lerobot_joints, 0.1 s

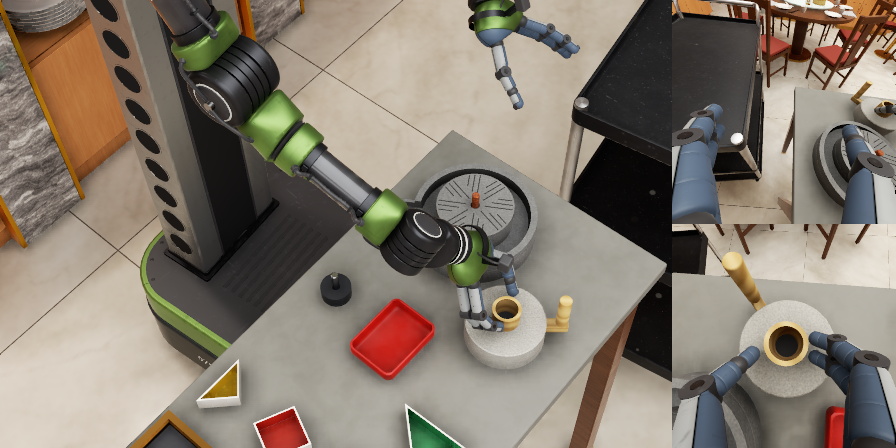R joints -1 25 43 55 -55 45, 686 -126 78, 53 5 -85, 10 -99 1, 53, tips 0 -35 145, 12 35 147, -12 35 147. L joints 17 -14 100 67 -66 29, 540 217 209, 85 -7 -52, -6 -100 3, 126, tips 0 75 145, 12 -74 147, -12 -74 147. Torso joints 816. Base. Camera 1087 -926 1624, -38 42 -83, 80 60 -6
{"right_j1.pos": -1.5, "right_j2.pos": 24.8, "right_j3.pos": 42.9, "right_j4.pos": 55.0, "right_j5.pos": -54.8, "right_j6.pos": 45.2, "right_grip.pos": 42, "right_thumb_x.pos": 0.0, "right_thumb_y.pos": -35.5, "right_thumb_z.pos": 145.1, "right_index_x.pos": 11.5, "right_index_y.pos": 35.1, "right_index_z.pos": 146.7, "right_middle_x.pos": -11.5, "right_middle_y.pos": 34.6, "right_middle_z.pos": 146.7, "left_j1.pos": 16.8, "left_j2.pos": -14.0, "left_j3.pos": 100.2, "left_j4.pos": 67.2, "left_j5.pos": -66.0, "left_j6.pos": 28.8, "left_grip.pos": 100, "left_thumb_x.pos": 0.0, "left_thumb_y.pos": 75.2, "left_thumb_z.pos": 145.4, "left_index_x.pos": 11.5, "left_index_y.pos": -74.1, "left_index_z.pos": 146.5, "left_middle_x.pos": -11.5, "left_middle_y.pos": -74.1, "left_middle_z.pos": 146.5, "t1.pos": 816.3, "forward.pos": 0.0, "left.pos": 0.0, "turn_left.pos": 0.0}

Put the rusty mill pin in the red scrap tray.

{"right_j1.pos": -1.6, "right_j2.pos": 21.8, "right_j3.pos": 52.0, "right_j4.pos": 51.7, "right_j5.pos": -58.4, "right_j6.pos": 51.1, "right_grip.pos": 41, "right_thumb_x.pos": 0.0, "right_thumb_y.pos": -33.6, "right_thumb_z.pos": 145.2, "right_index_x.pos": 11.5, "right_index_y.pos": 33.0, "right_index_z.pos": 146.7, "right_middle_x.pos": -11.5, "right_middle_y.pos": 32.8, "right_middle_z.pos": 146.8, "left_j1.pos": 16.8, "left_j2.pos": -14.0, "left_j3.pos": 100.3, "left_j4.pos": 67.2, "left_j5.pos": -66.0, "left_j6.pos": 28.8, "left_grip.pos": 100, "left_thumb_x.pos": 0.0, "left_thumb_y.pos": 75.2, "left_thumb_z.pos": 145.4, "left_index_x.pos": 11.5, "left_index_y.pos": -74.1, "left_index_z.pos": 146.5, "left_middle_x.pos": -11.5, "left_middle_y.pos": -74.1, "left_middle_z.pos": 146.5, "t1.pos": 816.3, "forward.pos": -0.1, "left.pos": 0.0, "turn_left.pos": 0.0}
